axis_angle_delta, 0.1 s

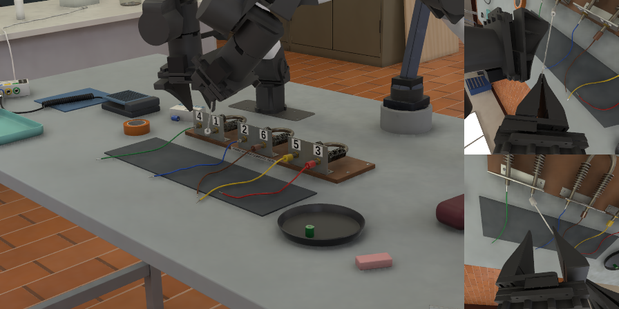R 362 -206 917, -5 2 -100, -40 92 4, 40. L 420 -112 964, 8 -69 -72, -16 70 -70, 1. Camera 1302 758 1293, -68 -65 -33, -68 73 -4

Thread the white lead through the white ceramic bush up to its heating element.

right rotation: 0.03 -0.18 -0.98 0.1; gripper: 3.8
left gripper: 0.0
